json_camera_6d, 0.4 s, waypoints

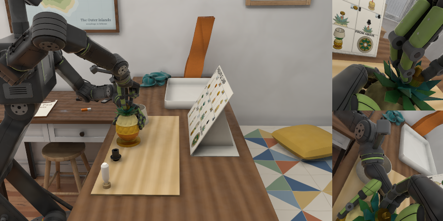R -163 -22 1314, 1 92 38, 24 -37 90, 20, tips 15 28 124, 23 63 125, 6 63 125, -10 43 56, -22 42 51. L -160 54 1344, -13 76 -63, -99 -4 14, 92, tips 15 9 124, 21 -96 125, 5 -99 126, -12 -98 122, -28 -93 107. Base. Camera 650, -1 -93 -38
{"right": {"position": [-0.163, -0.022, 1.314], "rotation": [-0.970, -0.083, 0.229, 0.244, -0.371, 0.896], "gripper": 0.020, "thumb": [0.015, 0.028, 0.124], "index": [0.023, 0.063, 0.125], "middle": [0.006, 0.063, 0.125], "ring": [-0.010, 0.043, 0.056], "little": [-0.022, 0.042, 0.051]}, "left": {"position": [-0.160, 0.054, 1.344], "rotation": [-0.081, -0.645, -0.760, -0.989, -0.044, 0.142], "gripper": 0.092, "thumb": [0.015, 0.009, 0.124], "index": [0.021, -0.096, 0.125], "middle": [0.005, -0.099, 0.126], "ring": [-0.012, -0.098, 0.122], "little": [-0.028, -0.093, 0.107]}, "base": [0.000, 0.000, 0.000]}

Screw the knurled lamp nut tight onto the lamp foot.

{"right": {"position": [-0.162, -0.022, 1.314], "rotation": [-0.969, -0.083, 0.233, 0.247, -0.376, 0.893], "gripper": 0.030, "thumb": [0.014, 0.021, 0.124], "index": [0.023, 0.070, 0.125], "middle": [0.005, 0.070, 0.125], "ring": [-0.010, 0.042, 0.057], "little": [-0.021, 0.041, 0.051]}, "left": {"position": [-0.160, 0.055, 1.345], "rotation": [-0.077, -0.644, -0.761, -0.989, -0.047, 0.140], "gripper": 0.077, "thumb": [0.014, -0.019, 0.127], "index": [0.019, -0.076, 0.126], "middle": [0.005, -0.088, 0.126], "ring": [-0.011, -0.092, 0.122], "little": [-0.028, -0.093, 0.108]}, "base": [0.000, 0.000, 0.000]}
